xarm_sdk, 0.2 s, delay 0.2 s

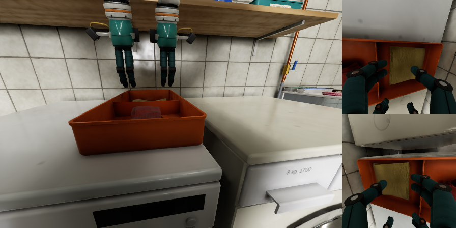R 598 -69 121, 35 -1 -94, -94 2 -35, 51, tips 0 -35 145, 12 33 147, -12 33 146. L 596 47 119, 35 -2 -94, 94 -1 35, 50, tips 0 34 146, 12 -33 147, -12 -33 147. Base. Head -10 18. Camera 190 -16 123, 94 -16 -31, -17 -99 0
right.set_servo_cartesian([598.2, -68.9, 121.2, -159.5, -0.2, -91.2])
right.set_gripper_position(341)
right.move_thumb(0.0, -34.6, 145.3)
right.move_index(11.5, 33.3, 146.6)
right.move_middle(-11.5, 33.1, 146.4)
left.set_servo_cartesian([596.4, 47.0, 119.5, 159.7, 0.7, 89.4])
left.set_gripper_position(336)
left.move_thumb(0.0, 34.0, 145.6)
left.move_index(11.5, -33.1, 146.6)
left.move_middle(-11.5, -32.8, 146.7)
base.move(0.0, 0.0, 0.0)
head.move(-9.9, 17.9)

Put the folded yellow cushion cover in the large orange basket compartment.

right.set_servo_cartesian([578.9, -68.9, 153.8, -150.3, 0.0, -91.2])
right.set_gripper_position(342)
right.move_thumb(0.0, -34.9, 145.2)
right.move_index(11.5, 33.8, 146.5)
right.move_middle(-11.5, 32.8, 146.4)
left.set_servo_cartesian([575.6, 46.8, 151.7, 150.6, 0.7, 89.2])
left.set_gripper_position(338)
left.move_thumb(0.0, 34.8, 145.2)
left.move_index(11.5, -33.7, 146.6)
left.move_middle(-11.5, -33.4, 146.6)
